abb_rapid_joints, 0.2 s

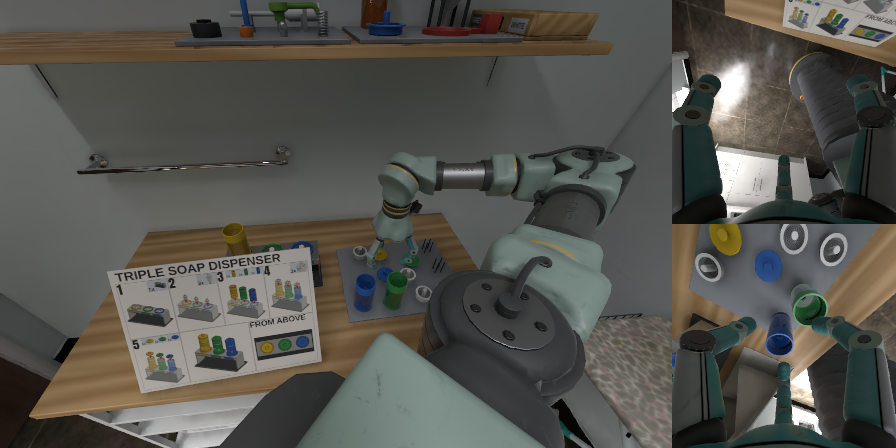R joints 85 101 -96 127 -125 97 36, 266 -488 189, 1 0 -100, -78 63 0, 71, tips 0 -44 147, 38 22 147, -38 22 147. L joints 123 33 -90 100 -105 127 -65, 429 141 482, 0 0 -100, 0 -100 0, 142, tips 0 82 147, 71 -41 147, -71 -41 147. Torso joints 467. Base. Head -50 41. Camera 79 -66 691, 48 -57 -66, -76 -65 0
T_ROB_R: MoveAbsJ [85.1,100.7,-95.5,126.5,-125.2,96.8,35.9], vmax, fine, tool0;
T_ROB_R: g_MoveTo 71.3;
T_ROB_R: Set_thumb [0.0,-43.6,146.6];
T_ROB_R: Set_index [37.7,21.9,146.8];
T_ROB_R: Set_middle [-38.1,21.7,146.7];
T_ROB_L: MoveAbsJ [122.8,32.7,-90.1,100.1,-104.6,127.3,-64.5], vmax, fine, tool0;
T_ROB_L: g_MoveTo 142.1;
T_ROB_L: Set_thumb [0.0,82.0,146.6];
T_ROB_L: Set_index [71.1,-41.0,146.5];
T_ROB_L: Set_middle [-71.1,-41.0,146.5];
Set_torso [467.0];
Set_base [0.0,0.0,0.0];
Set_head [-49.7,41.3];

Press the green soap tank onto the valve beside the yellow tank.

T_ROB_R: MoveAbsJ [85.2,106.0,-101.8,128.9,-126.4,90.7,35.8], vmax, fine, tool0;
T_ROB_R: g_MoveTo 71.9;
T_ROB_R: Set_thumb [0.0,-43.9,146.6];
T_ROB_R: Set_index [37.9,22.2,146.8];
T_ROB_R: Set_middle [-38.4,21.8,146.7];
T_ROB_L: MoveAbsJ [122.5,32.6,-89.9,100.0,-104.9,127.5,-64.7], vmax, fine, tool0;
Set_torso [468.2];
Set_base [-0.1,-0.1,0.0];
Set_head [-49.6,41.3];
